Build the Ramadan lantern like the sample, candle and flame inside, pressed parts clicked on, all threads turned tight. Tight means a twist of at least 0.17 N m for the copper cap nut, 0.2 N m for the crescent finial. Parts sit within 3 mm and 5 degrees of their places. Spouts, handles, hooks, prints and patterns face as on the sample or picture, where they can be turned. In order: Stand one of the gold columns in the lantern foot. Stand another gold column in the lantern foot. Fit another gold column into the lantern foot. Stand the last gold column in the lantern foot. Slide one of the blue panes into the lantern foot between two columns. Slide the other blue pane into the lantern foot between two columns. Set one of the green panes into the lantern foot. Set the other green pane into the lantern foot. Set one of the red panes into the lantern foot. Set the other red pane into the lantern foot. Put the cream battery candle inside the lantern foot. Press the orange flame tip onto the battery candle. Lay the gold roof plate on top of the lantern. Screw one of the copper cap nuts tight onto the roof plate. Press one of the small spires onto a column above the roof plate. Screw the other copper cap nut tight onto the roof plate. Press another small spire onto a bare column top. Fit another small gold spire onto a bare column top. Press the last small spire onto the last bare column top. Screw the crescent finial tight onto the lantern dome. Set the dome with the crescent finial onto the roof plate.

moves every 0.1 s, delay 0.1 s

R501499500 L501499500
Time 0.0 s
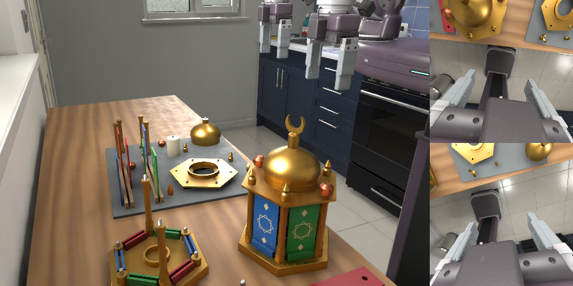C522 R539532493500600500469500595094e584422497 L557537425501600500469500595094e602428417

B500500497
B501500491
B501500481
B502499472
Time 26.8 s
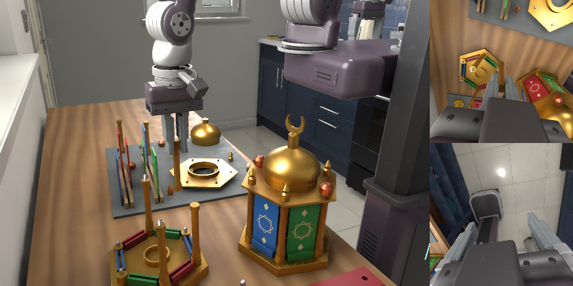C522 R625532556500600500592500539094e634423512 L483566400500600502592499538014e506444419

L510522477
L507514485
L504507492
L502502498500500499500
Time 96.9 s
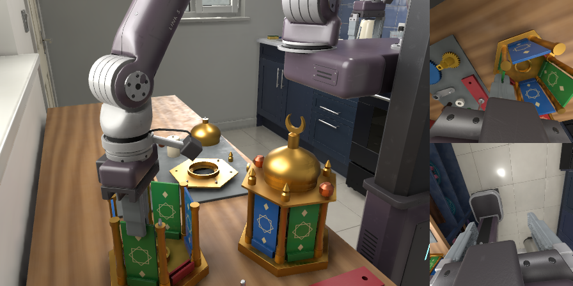C522 R625532556500600501592499539094e634423511 L471580360501600501519499598003e502472396

L501499501
L501499501500500500510
L501499501500500500506
hold
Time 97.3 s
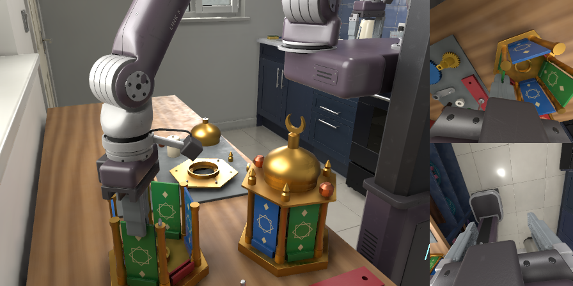C522 R625532556500600501592499539094e634423511 L471580360500600500519499598005e502472396

hold
hold
hold
hold
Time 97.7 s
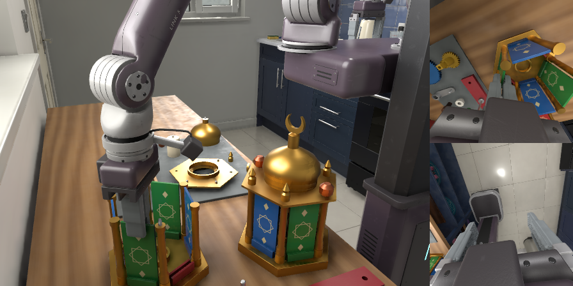C522 R625532556500600501592500539094e634423511 L471580360500600501519499598007e502472396

hold
hold
L501494501500500500511
L501487501500501500500
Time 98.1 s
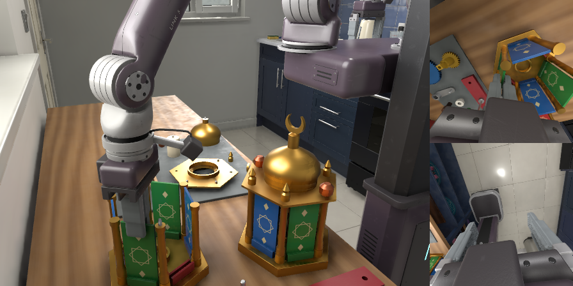C522 R625532556500600501592499539094e634423511 L471580360500600501519499598007e502472396

L501477501500502500500
L500469504500504500500
L495472518500509500500
L489480536500513500500
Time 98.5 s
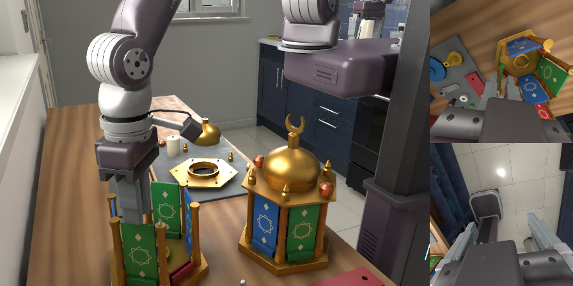C522 R625532556500600501592499539094e634423511 L471571360500600500522500598018e504465398

L485490548500514500500
L483496553500514500500
L483499554500514500500
L484500555500514500500
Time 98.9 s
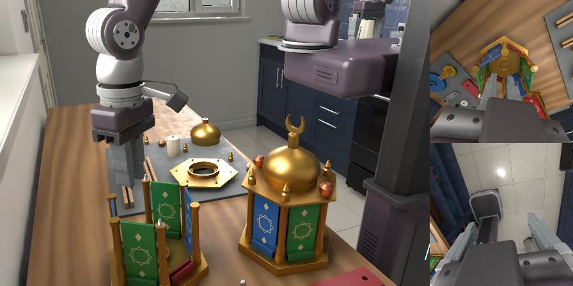C522 R625532556500600501592499539094e634423511 L465566378500600500541500591018e500457409

L484500555501514500500
L484499555501513500500
L483499555501513500500
L483500555501514501500
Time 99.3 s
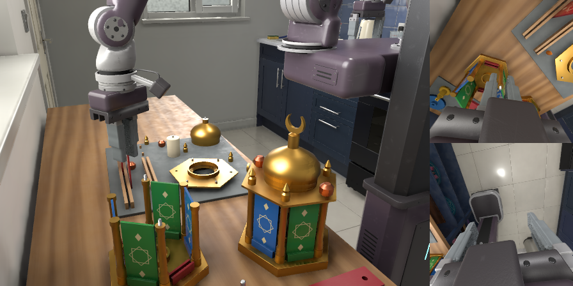C522 R625532556500600501592499539094e634423511 L457566401500600499558500581018e495454422

L483500554501514501500
L484499554501514500500
L484500555501514500500
L484501554501513500500
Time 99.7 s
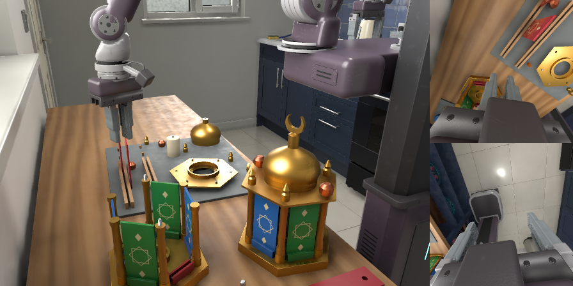C522 R625532556500600501592499539094e634423511 L449566424500600499574500568018e490454435

L484504555501514501500
L484508553501514501500
L484511552501514500500
L485514550500513500500
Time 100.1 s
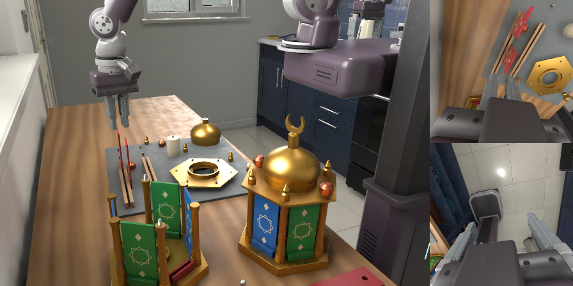C522 R625532556500600500592499539094e634423511 L442568446500600500586500552018e486457448

L487515544500512501500
L490513535501509501500
L494509524501506501500
L497505514501504501500
